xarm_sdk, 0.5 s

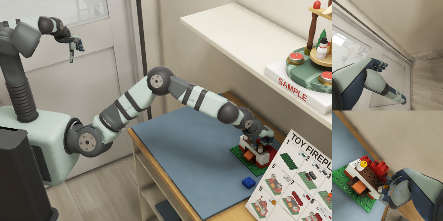R 262 -734 104, 1 -1 -100, 70 -72 1, 5, tips 14 27 90, 15 52 91, 5 37 57, -9 35 51. L 516 59 234, 0 0 -100, -100 0 0, 81, tips 13 10 103, 18 -89 104, 3 -89 105, -11 -90 102. Base. Camera -806 -761 1063, 75 25 -61, 28 -96 -5
right.set_servo_cartesian([262.3, -733.7, 104.2, 179.4, 0.0, 44.3])
right.set_gripper_position(50)
right.move_thumb(14.4, 27.0, 90.0)
right.move_index(15.0, 51.8, 90.9)
right.move_middle(5.5, 36.8, 56.6)
right.move_ring(-8.9, 34.5, 50.6)
left.set_servo_cartesian([516.0, 59.1, 234.0, 179.9, 0.1, -90.0])
left.set_gripper_position(850)
left.move_thumb(12.6, 10.3, 103.3)
left.move_index(17.8, -89.0, 104.3)
left.move_middle(3.4, -89.5, 105.3)
left.move_ring(-10.6, -90.1, 102.1)
base.move(0.0, 0.0, 0.0)

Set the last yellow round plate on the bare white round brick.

right.set_servo_cartesian([262.2, -734.9, 99.6, 179.4, 0.0, 44.3])
right.set_gripper_position(32)
right.move_thumb(15.3, 28.8, 89.3)
right.move_index(15.0, 50.8, 90.5)
right.move_middle(5.5, 36.8, 56.7)
right.move_ring(-8.9, 34.5, 50.7)
left.set_servo_cartesian([516.1, 59.2, 233.8, 179.9, 0.1, -90.0])
